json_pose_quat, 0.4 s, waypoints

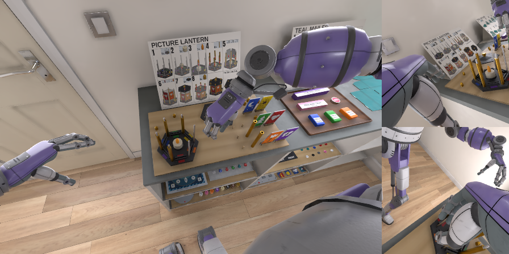R 320 -199 995, 1 5 -100, -26 96 4, 22, tips 15 28 124, 24 65 125, 6 65 125, -10 40 65. L 366 207 993, 11 -45 -88, -67 62 -40, 96, tips 15 12 123, 21 -106 124, 4 -106 125, -13 -107 122. Base. Head -21 55. Camera 100 -25 1400, 54 -20 -82, -35 -94 0
{"right": {"position": [0.320, -0.199, 0.995], "rotation": [0.008, -0.133, 0.991, 0.022], "gripper": 0.022, "thumb": [0.015, 0.028, 0.124], "index": [0.024, 0.065, 0.125], "middle": [0.006, 0.065, 0.125], "ring": [-0.010, 0.040, 0.065]}, "left": {"position": [0.366, 0.207, 0.993], "rotation": [0.034, 0.366, -0.899, 0.239], "gripper": 0.096, "thumb": [0.015, 0.012, 0.123], "index": [0.021, -0.106, 0.124], "middle": [0.004, -0.106, 0.125], "ring": [-0.013, -0.107, 0.122]}, "base": [0.000, 0.000, 0.000], "head": [-0.359, 0.956]}

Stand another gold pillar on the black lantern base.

{"right": {"position": [0.295, -0.358, 0.969], "rotation": [0.000, -0.194, 0.981, 0.001], "gripper": 0.023, "index": [0.024, 0.066, 0.126], "middle": [0.006, 0.066, 0.125]}, "left": {"rotation": [0.033, 0.366, -0.899, 0.239]}}
